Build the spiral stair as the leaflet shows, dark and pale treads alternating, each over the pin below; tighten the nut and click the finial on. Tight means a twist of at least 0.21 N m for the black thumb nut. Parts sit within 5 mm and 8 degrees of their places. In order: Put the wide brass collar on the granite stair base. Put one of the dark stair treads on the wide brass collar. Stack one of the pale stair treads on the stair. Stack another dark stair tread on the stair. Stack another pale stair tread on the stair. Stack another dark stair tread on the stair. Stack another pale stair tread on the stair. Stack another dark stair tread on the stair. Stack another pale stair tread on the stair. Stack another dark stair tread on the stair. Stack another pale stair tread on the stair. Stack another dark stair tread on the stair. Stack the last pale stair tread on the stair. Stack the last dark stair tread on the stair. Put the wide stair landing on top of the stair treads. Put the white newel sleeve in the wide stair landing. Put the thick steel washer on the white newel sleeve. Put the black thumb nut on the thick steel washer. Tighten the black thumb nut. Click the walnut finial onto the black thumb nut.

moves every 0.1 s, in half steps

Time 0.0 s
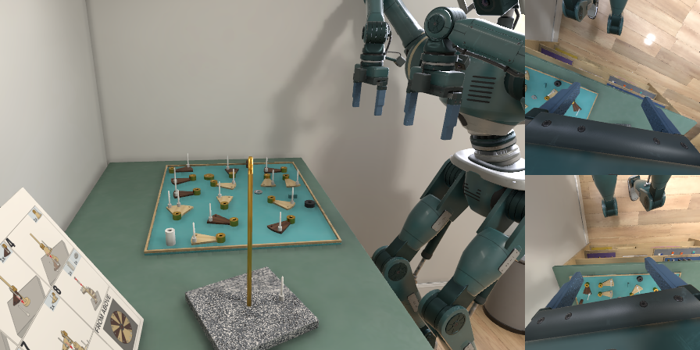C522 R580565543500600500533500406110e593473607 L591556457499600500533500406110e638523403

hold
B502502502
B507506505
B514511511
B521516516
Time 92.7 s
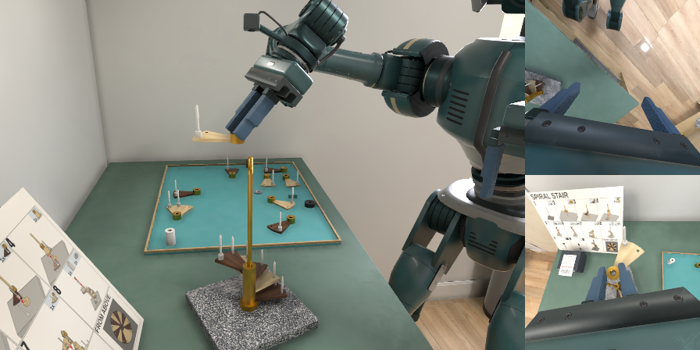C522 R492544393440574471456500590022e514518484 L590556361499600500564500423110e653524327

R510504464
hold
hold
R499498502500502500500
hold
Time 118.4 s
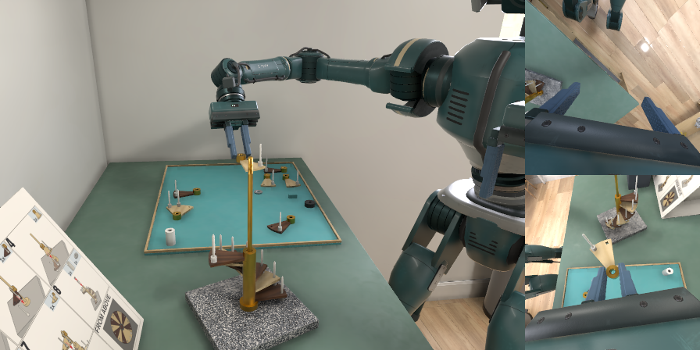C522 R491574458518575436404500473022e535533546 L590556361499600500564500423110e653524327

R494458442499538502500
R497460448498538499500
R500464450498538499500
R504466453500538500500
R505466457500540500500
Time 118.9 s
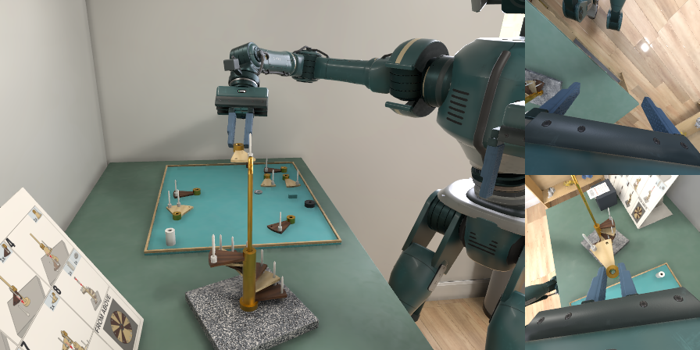C522 R491563444494574433400500509022e533533544 L590556361499600500564500423110e653524327

R505468460500540500500
R507470461498538499500
R507470461498538499500e477490472 Le500502500
R508470460500538500500
R510470461500538500500
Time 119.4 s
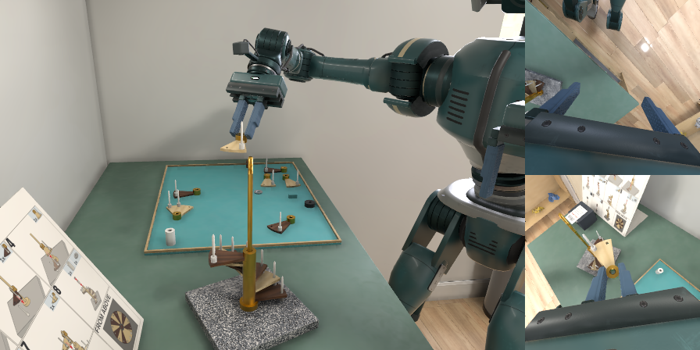C522 R492554433470574440410499544022e527531536 L590556361499600500564500423110e653524327

R508472460498538499500
R507472458500538500500
R508474454500538500500
R506476450500538500500
R503478444500540500500
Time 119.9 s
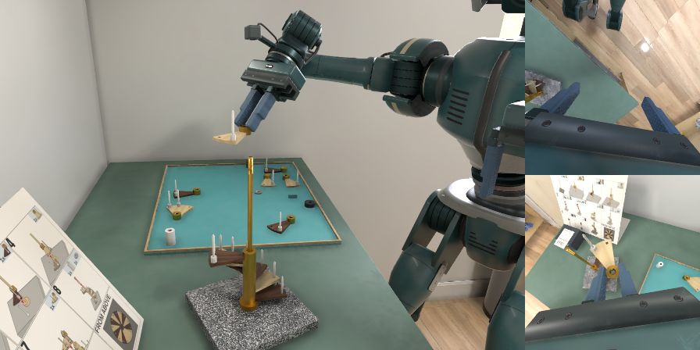C522 R494547421451574454431500572022e517528517 L590556361499600500564500423110e653524327

R501480438500540500500e475472391
R502484430498538499500e484468386
R497488418498536499500
R493494410500534500500
R491500418500528500500
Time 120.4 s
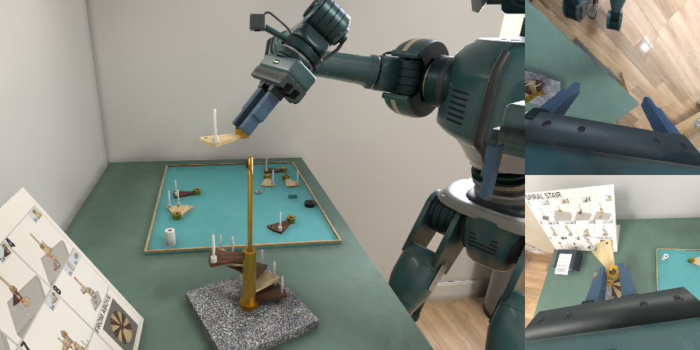C522 R494543400439575474461500592022e514522485 L590556361499600500564500423110e653524327

R492504435499520502500
R496504465
hold
R499500502500500500500
hold
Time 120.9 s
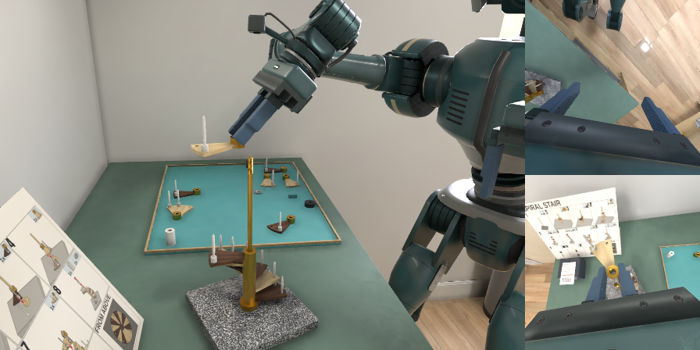C522 R493544391436574480470500595022e516521474 L590556361499600500564500423110e653524327

hold
R511502502
R522506505
R523508504
R517510504
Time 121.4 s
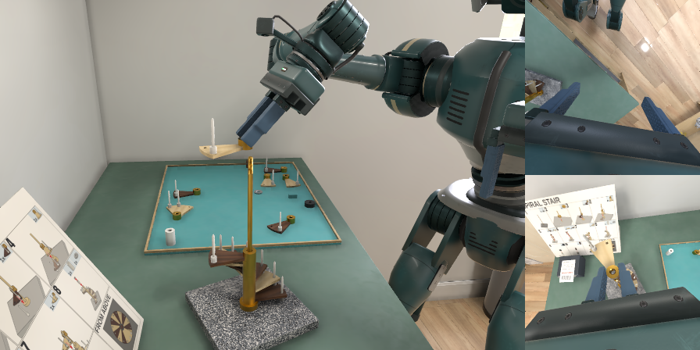C522 R496545392436574480470500595022e516521474 L590556361499600500564500423110e653524327

R510512503
R503510500
R500510500
R500510500
R500510500
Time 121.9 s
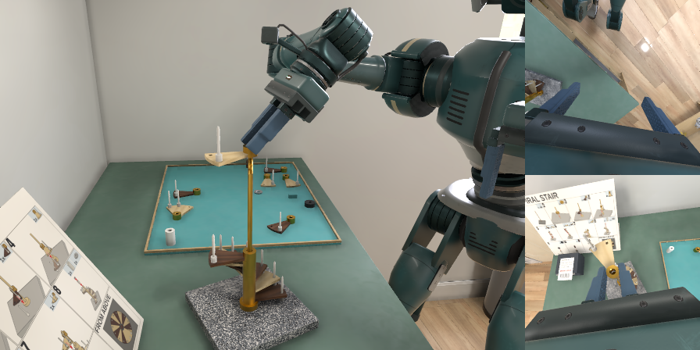C522 R498548392436574480470500595022e515522474 L590556361499600500564500423110e653524327

R500510500
R500514500
R500518500
R500526500
R500536500
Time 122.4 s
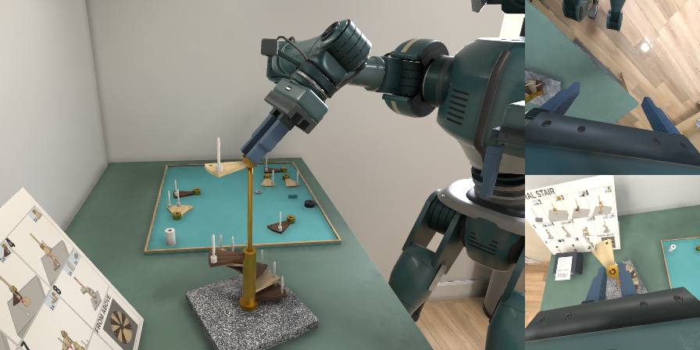C522 R498553392436574480470500595022e515525475 L590556361499600500564500423110e653524327

R500552500
R498566499
R499576502
R499578502
R497570500
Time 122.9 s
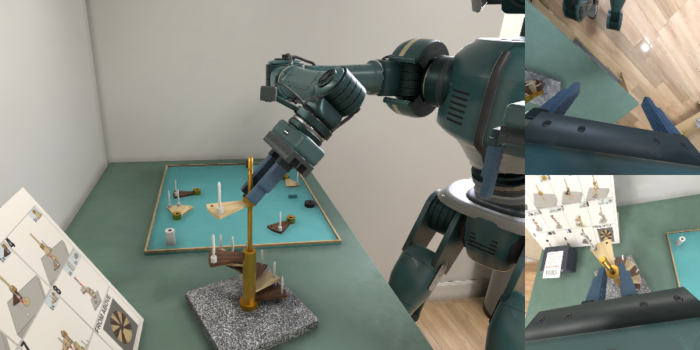C522 R498571392436574480470500595022e514534476 L590556361499600500564500423110e653524327

R497556500
R497540500
R497532500
R497524500
R497526500
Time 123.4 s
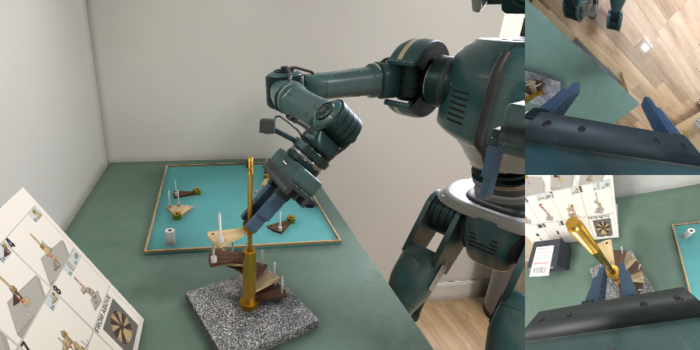C522 R498582392436574479470500595022e515539476 L591556361499600500564500423110e653524327

R497532500e501508498
R497536500e501510498
R497534500e501510498
R497528500e501510498
R497514500
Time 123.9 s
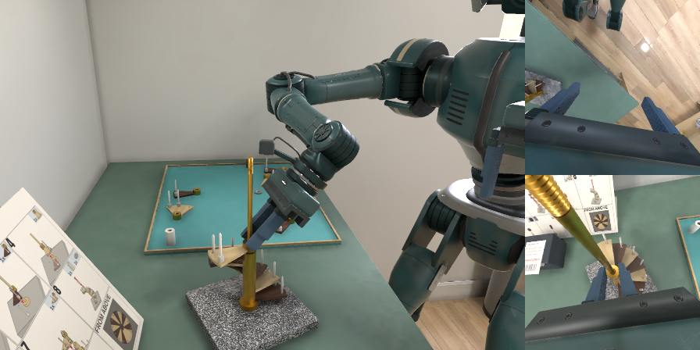C522 R498590392436574480470500595022e515542476 L591556361499600500564500423110e653524327

hold
hold
R497504500500500500514
R497504500500500500513
hold
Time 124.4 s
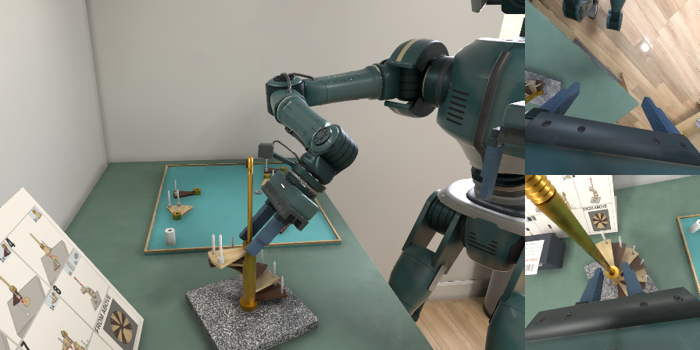C522 R497591392436574480470500595035e515543476 L590556361499600500564500423110e653524327

hold
hold
hold
R520476507500510500500
R539452515501522498500
R548436530500528497500
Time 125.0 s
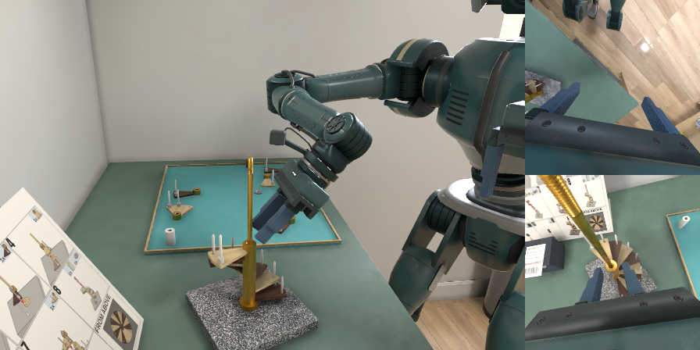C522 R503584394435575486480500598035e515541474 L590556361499600500564500423110e653524327

R538436551501532496500e498462496
R504454572501528490500e491458532
R471478586502522486500e485472569
R447500589502514483500
R438514584502508483500
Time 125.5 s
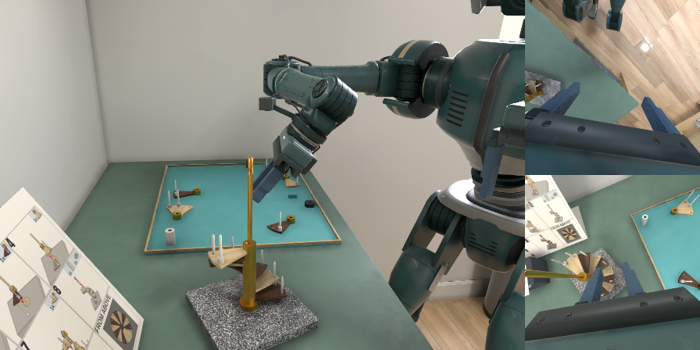C522 R498577415442582500500500600035e513534486 L590556361499600500564500423110e653525327

R437516583500506484500
R438518584499506486500
R440520585500508487500
R443520588501510490500
R452522590500510494500
